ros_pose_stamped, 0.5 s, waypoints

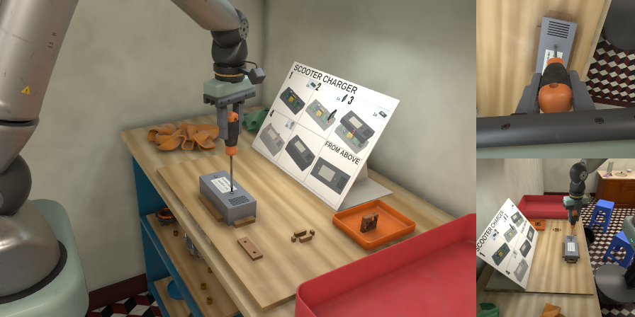R 503 127 1028, 0 -1 -100, -96 -27 0, 32. Camera 119 -633 1391, 42 79 -45, 88 -47 1
pose: {position: {x: 0.5028, y: 0.1271, z: 1.0278}, orientation: {x: 0.798, y: -0.603, z: 0.003, w: 0.001}}
gripper: {position: 0.0315}

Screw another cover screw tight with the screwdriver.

pose: {position: {x: 0.5073, y: 0.1271, z: 1.0247}, orientation: {x: 0.362, y: -0.932, z: 0.000, w: -0.002}}
gripper: {position: 0.0218}
